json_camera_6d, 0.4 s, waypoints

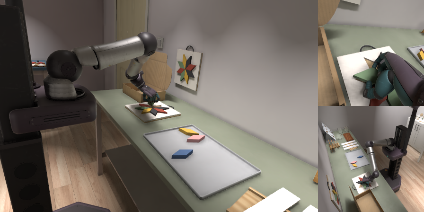R -52 -23 1279, 0 82 58, 97 14 -21, 23, tips 16 21 107, 17 72 108, 6 45 62, -10 43 56, -22 42 51. Base. Camera 465, 8 -93 -35
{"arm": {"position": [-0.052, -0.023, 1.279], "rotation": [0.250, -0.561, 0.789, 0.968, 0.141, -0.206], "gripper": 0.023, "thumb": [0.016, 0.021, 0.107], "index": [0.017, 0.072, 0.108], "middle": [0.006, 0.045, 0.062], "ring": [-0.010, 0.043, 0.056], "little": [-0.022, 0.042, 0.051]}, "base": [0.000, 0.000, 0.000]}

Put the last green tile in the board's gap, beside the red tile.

{"arm": {"position": [-0.050, -0.003, 1.273], "rotation": [0.255, -0.534, 0.806, 0.967, 0.113, -0.231], "gripper": 0.008, "thumb": [0.017, 0.032, 0.103], "index": [0.019, 0.060, 0.103], "middle": [0.006, 0.045, 0.062], "ring": [-0.010, 0.042, 0.056], "little": [-0.022, 0.042, 0.051]}, "base": [0.000, 0.000, 0.000]}
